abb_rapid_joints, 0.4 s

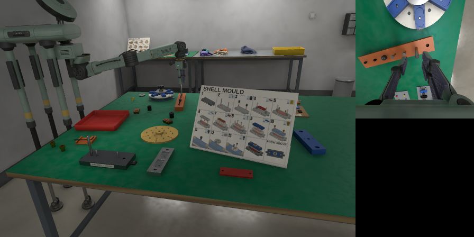R joints 20 101 -91 48 -81 97 -126, 899 50 148, 0 0 -100, 43 90 0, 36. Torso joints 607. Base. Camera 749 -1652 552, 6 92 -38, 100 -8 -5
MoveAbsJ [20.4,101.2,-90.8,48.5,-81.0,97.0,-125.7], vmax, fine, tool0;
g_MoveTo 35.8;
Set_torso [607.0];
Set_base [0.0,0.0,0.0];

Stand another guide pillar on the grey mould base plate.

MoveAbsJ [21.1,98.0,-92.1,51.4,-82.3,93.5,-123.8], vmax, fine, tool0;
g_MoveTo 26.5;
